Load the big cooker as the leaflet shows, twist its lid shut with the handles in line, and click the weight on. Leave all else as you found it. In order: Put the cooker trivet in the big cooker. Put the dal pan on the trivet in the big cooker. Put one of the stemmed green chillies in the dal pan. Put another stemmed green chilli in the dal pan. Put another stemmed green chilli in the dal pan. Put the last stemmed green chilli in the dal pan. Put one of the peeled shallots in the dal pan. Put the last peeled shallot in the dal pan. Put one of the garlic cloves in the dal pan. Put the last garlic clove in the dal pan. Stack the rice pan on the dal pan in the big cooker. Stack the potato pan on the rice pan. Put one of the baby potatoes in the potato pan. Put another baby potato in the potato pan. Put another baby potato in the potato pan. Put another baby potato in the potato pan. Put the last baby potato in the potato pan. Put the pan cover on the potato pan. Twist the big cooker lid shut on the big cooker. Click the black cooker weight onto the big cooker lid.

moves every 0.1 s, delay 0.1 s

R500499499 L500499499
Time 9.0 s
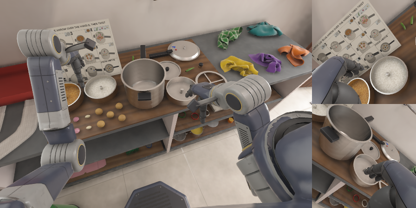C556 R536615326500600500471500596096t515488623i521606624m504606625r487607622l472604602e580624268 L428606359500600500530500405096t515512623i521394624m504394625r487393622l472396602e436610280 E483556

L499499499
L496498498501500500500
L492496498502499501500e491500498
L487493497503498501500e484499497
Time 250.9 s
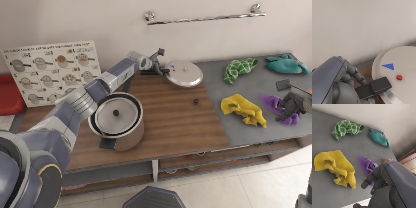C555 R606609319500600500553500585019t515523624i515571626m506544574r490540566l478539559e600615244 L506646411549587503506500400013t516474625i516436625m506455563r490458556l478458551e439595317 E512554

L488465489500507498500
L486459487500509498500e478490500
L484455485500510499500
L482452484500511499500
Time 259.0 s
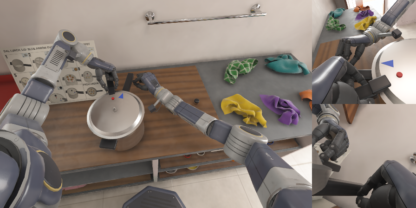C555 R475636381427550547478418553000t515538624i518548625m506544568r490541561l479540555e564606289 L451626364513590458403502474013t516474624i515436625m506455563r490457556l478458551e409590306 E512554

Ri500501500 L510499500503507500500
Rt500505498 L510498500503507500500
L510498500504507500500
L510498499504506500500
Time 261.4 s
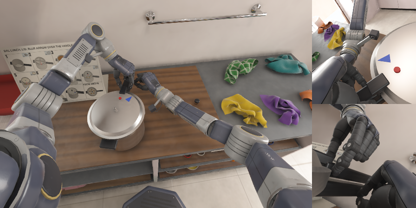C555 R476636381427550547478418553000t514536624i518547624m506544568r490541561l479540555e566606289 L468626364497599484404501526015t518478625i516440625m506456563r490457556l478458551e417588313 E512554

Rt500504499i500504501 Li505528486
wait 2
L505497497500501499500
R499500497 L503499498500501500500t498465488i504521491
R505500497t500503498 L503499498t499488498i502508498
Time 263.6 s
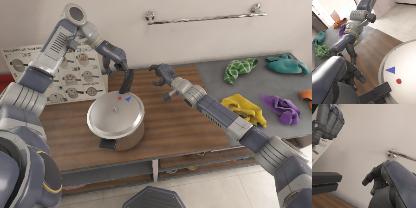C555 R499623379444569546476433571030t514517624i515579626m506544574r490541565l478540559e587606279 L461608364501599487400501506024t515480624i515426625m506457574r490460566l478460559e408583309 E512554

R539501496488508489500 L481478497502481500500
R538505496488508489500i500499500l501500501 L481484497502481501500
R538510496488507489500t501501500i500499500e517482502 L481489497501482501500
R538516495487507489500e516481503 L482492497501482500500
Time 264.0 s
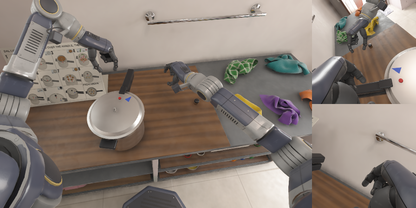C555 R516624377461584538476451584027t514517624i515576626m506544574r490540566l478539559e596601278 L453598363504599490403501478024t515480624i515426625m506457574r490460566l479461560e400583303 E512554

R539520496487507489500t501502501i500499500e512483503 L482495497501482500500
R538523497488507489500e509486503 L481497498501481501500
R539525497487506489500 L481499497501481501500e489503482
R539525497487505490500 L482501497501482501500e490504482
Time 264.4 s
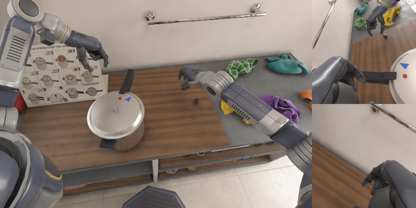C555 R533633375479595524479472594026t515519625i515575626m506544574r490540566l479539560e601594278 L444596363505600492413501451024t515480624i515426625m506457574r490460566l479461560e395585295 E512554

R537524497488505490500 L482502497501482502500e492505483
R534522497489504490500 L482503497501482502500e494507484
R527517497491503492500 L481504498501482501500e494507483
R520513497493502495500 L481505498501482501500
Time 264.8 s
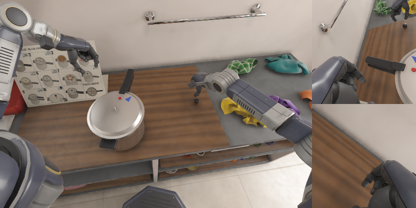C555 R550644374495600507484492598025t515520625i515575626m506544574r490540566l479539560e603589280 L436597362505600495429500429024t515480624i515426625m506457574r490460566l479461560e391587287 E512554

R511507498496501497500 L482506497501482502500
L482506497501481502500
L482507497501481501500
L481508497501482501500
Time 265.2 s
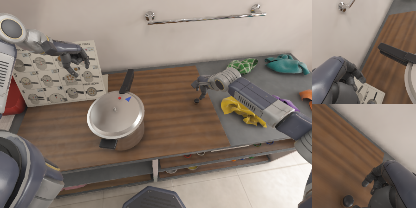C555 R555647373500600500485500599025t515520625i515575626m506544574r490540566l479539560e603588281 L428600362504600498452500412024t515480624i515426625m506457574r490460566l479461560e389590280 E512554

L482508498500482502500
L482508498500481502500e499503490
L482508498500481502500e499503491
L482509497500482502500e500505492
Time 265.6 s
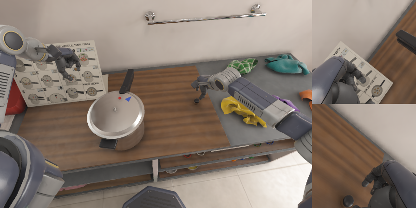C555 R555647373500600500485500599025t515520625i515575626m506544574r490540566l479539560e603588281 L419604362503600499478500402024t515480624i515426625m506457574r490460566l479461560e389593275 E512554

L482508497500483502500e500505493
R501499499 L484507498500484502500
L487506498500487501500
L491504498500490501500
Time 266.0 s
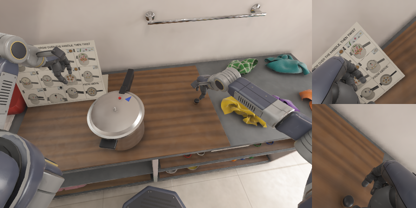C555 R555647373500600500485500599025t515520625i515575626m506544574r490540566l479539560e603588281 L411607361501600500504500400024t515480624i515426625m506457574r490460566l479461560e389595271 E512554

L495502498500494501500
L499500499
hold
hold
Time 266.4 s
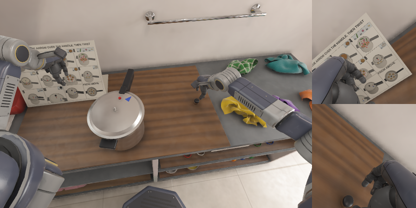C555 R555647373500600500485500599025t515520625i515575626m506544574r490540566l479539560e603588281 L408609361500600500514500401024t515480624i515426625m506457574r490460566l479461560e390596271 E512554

hold
R501507498
R501516498
R501522498
R500524499
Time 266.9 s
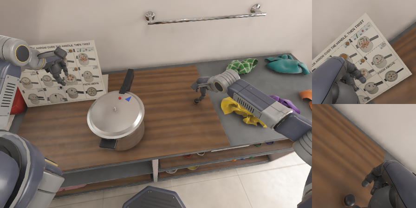C555 R556651373500600500485500599025t515520625i515575626m506544574r490540566l479539560e603590281 L408609361500600500514500401024t515480624i515426625m506457574r490460566l479461560e390596271 E512554

R500521499
R500517499
R501512499
R501508498
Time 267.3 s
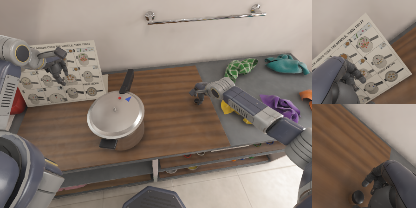C555 R555661373500600500485500599025t515520625i515575626m506544574r490540566l479539560e599595280 L408609361500600500514500401024t515480624i515426625m506457574r490460566l479461560e390596271 E512554

R501504499
hold
hold
Rt500505500i500495500
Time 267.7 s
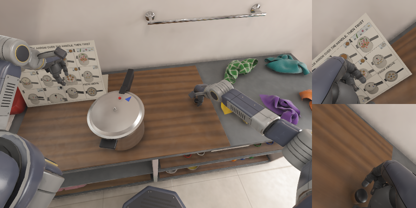C555 R556663373500600500485500599025t515520625i515575626m506544574r490540566l479539560e599595280 L408609361500600500514500401024t515480624i515426625m506457574r490460566l479461560e390596271 E512554

Rt500506500i500494500
Ri500494500
Rt500506500i500494500
Rt500505500i500494500
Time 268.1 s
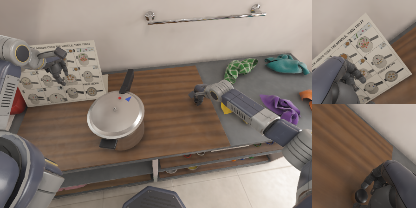C555 R556663373500600500485500599017t516525625i516569626m506544574r490540566l479539560e599595280 L408609361500600500514500401024t515480624i515426625m506457574r490460566l479461560e390596271 E512554

Rt500506500i500494500
Rt500501499
Rt500512496i501488496m500500499r500500499l500500499
Rt502524491i504477491m500500497r500500497l500500497
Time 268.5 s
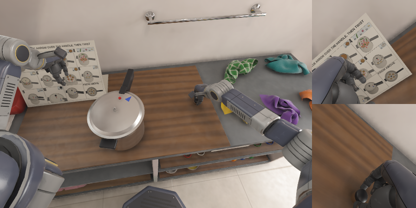C555 R556662373500600500485500599013t516527625i515566626m506544574r490540566l479539560e599595280 L408609361500600500514500401024t515480624i515426625m506457574r490460566l479461560e390596271 E512554

Rt503533487i505470486
R500498498i505471487m500500497r500500497
R500491498m500500497r500500497l501501498e502494503
R501483499m500500497l501501498e504490504
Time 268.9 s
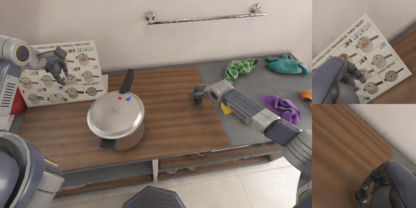C555 R556662373500600500485500599010t514529624i516564625m506544571r490540562l479539557e599595280 L408609361500600500514500401024t515480624i515426625m506457574r490460566l479461560e390596271 E512554

R501473499m500500497r500500497l501501498e507487503
R501466499m500500497r500500497l500500498
R501467499
R500474499t505531488m500500497r500501497l500500498
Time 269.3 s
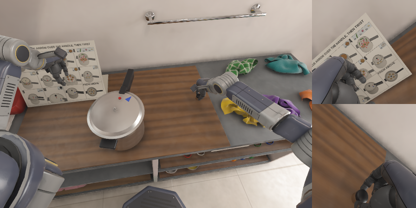C555 R556650373500600500486500599010t514529624i515564625m506544567r490540559l479540554e602590281 L408609361500600500514500401024t515480624i515426625m506457574r490460566l479461560e390596271 E512554

R500485499
Rm500500497l500501498
R501499499
Rm500501498r499501499
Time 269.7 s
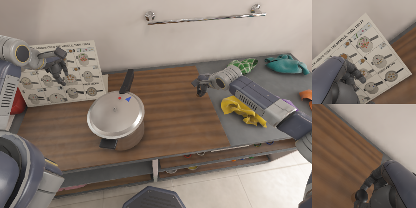C555 R556645373500600500485500599010t516529624i515564625m506544564r491541557l478541552e604587281 L408609361500600500514500401024t515480624i515426625m506457574r490460566l479461560e390596271 E512554

hold
hold
R493495495500498500500r500502499l500501499
R484490491500496500500
R476485489500495500500
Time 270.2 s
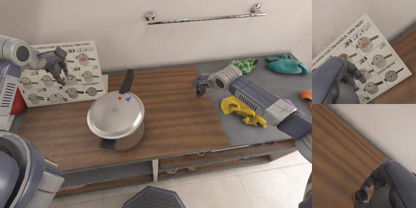C555 R553644372500600500483500599010t516529624i515564625m506545563r490543556l478542551e604587281 L408609361500600500514500401024t515480624i515426625m506457574r490460566l479461560e390596271 E512554

R471483487500493500500e497492508
R465480484500492500500e496490510
R461478482500491500500e494490511
R458476481500490500500e492490512
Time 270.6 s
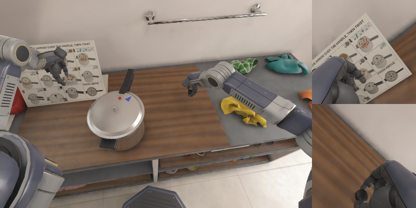C555 R540636366500600500473500596010t516529624i515564625m506545563r490543555l478542551e603584284 L408609361500600500514500401024t515480624i515426625m506457574r490460566l479461560e390596271 E512554

R457475480500489500500e489490514
R457476479499489500500e487490515
R457477480499490500500e484491516
R456478480500490501500e483490516
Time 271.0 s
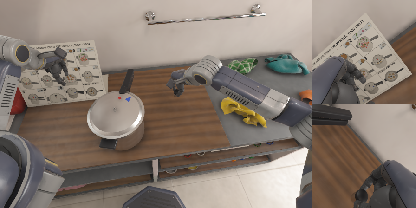C555 R521626358501600500458500591010t516529624i515564625m506545563r490543555l478542551e599580289 L408609361500600500514500401024t515480624i515426625m506457574r490460566l479461560e390596271 E512554

R456479480500489501500e480489517
R456480479500489500500e477489517
R455481479500489500500e474489517
R455482479500489500500e472490516
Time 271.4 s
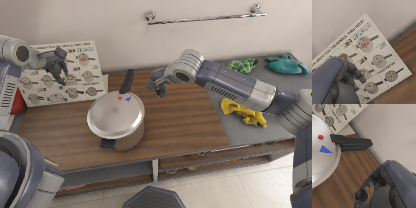C555 R501618349500600500444500583010t516529624i515564625m506545563r490543555l478542551e590576297 L409609361500600500514500401024t515480624i515426625m506457574r490460566l479461560e390596271 E512554

R455483479500489501500e470491515
R454483479500489501500e468490514
R455484479500489500500e467491512
R457485480500490500500e466491510
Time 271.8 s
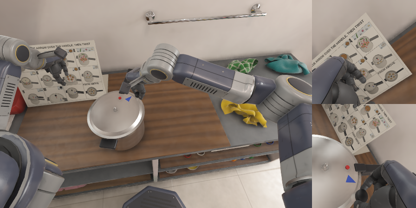C555 R481610341500600500431500572010t516529624i515564625m506545563r490543555l478542551e577571303 L409609361500600500514500401024t515480624i515426625m506457574r490460566l479461560e390596271 E512554

R460487481500491501500e467491508
R466492483500492501500
R473498487500493501500
R483507492501495500500
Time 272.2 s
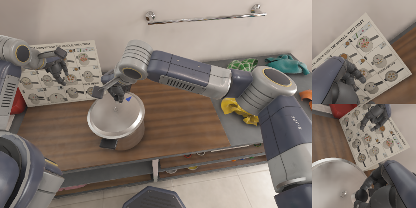C555 R464606334500600499422500562010t516529624i515564625m506545563r490543555l478542551e564567307 L409609361500600500514500401024t515480624i515426625m506457574r490460566l479461560e390596271 E512554

R493512495
R499509497t502531487
R501502498500500501500
hold
